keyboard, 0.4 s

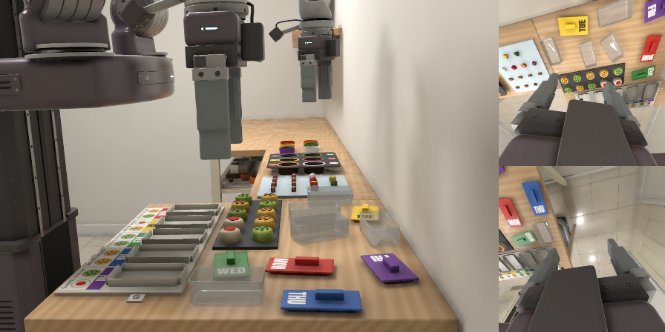R -30 67 520, 0 100 0, -9 0 -100, 94. L 143 53 1087, 0 100 0, -46 0 -89, 88. Base. Camera 330, -1 18 98, 100 4 0

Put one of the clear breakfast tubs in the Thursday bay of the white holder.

L> d30 f77 s46 e24
